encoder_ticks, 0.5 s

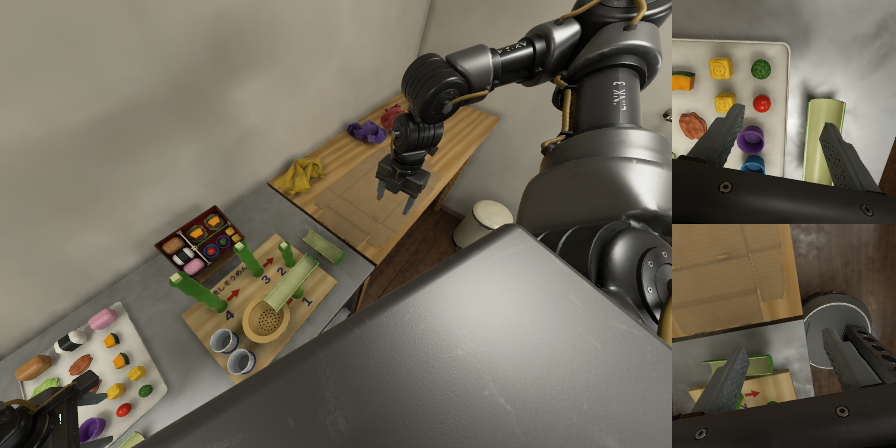R joints 117 57 -122 135 -74 4 53, 379 -358 251, 0 0 -100, -93 -37 0, 70. L joints 92 72 -124 138 -67 -23 -112, 283 406 124, 1 0 -100, -99 -13 -1, 72. Torso joints 876. Base. Camera 113 -34 710, 50 -28 -82, -49 -87 0
3378,2696,662,3585,1210,2094,2652,70,3100,2868,633,3623,1291,1787,779,72,876,0,0,2048

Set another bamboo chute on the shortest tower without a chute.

3377,2695,662,3582,1210,2094,2649,70,3047,2990,614,3682,1306,1707,831,72,876,0,0,2048
